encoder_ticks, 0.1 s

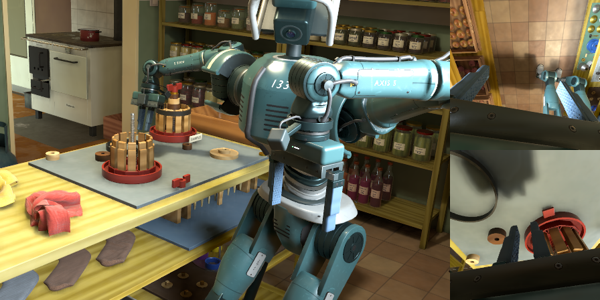R joints 81 134 -99 83 -62 74 96, 61 -675 923, 27 17 -95, -43 90 4, 20. L joints -21 117 26 97 115 -90 18, 409 430 1099, 0 0 -100, 0 -100 0, 110. Torso joints 391. Base. Camera 1024 998 1446, -60 -75 -29, -79 61 6
2968,3578,916,2987,1339,2894,3144,20,1815,3374,2347,3148,3356,1018,2247,110,391,0,0,2048

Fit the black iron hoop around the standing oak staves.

2927,3493,861,2925,1251,2817,3209,20,1817,3376,2349,3145,3359,1014,2246,110,388,0,0,2048
